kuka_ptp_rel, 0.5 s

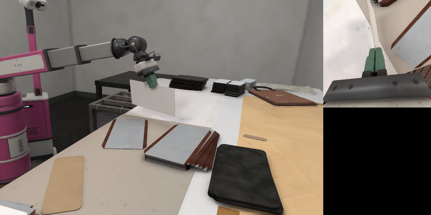R joints -49 102 144 146 -5 -75 27, 540 666 164, 36 28 -89, 40 -91 -12, 1. Camera 1484 242 377, -86 43 -29, 43 90 4

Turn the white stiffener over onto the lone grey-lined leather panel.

PTP_REL {A1 5.28, A2 -0.28, A3 -10.8, A4 -10.9, A5 2.48, A6 4.41, A7 13.86}
GRIP(0.1)
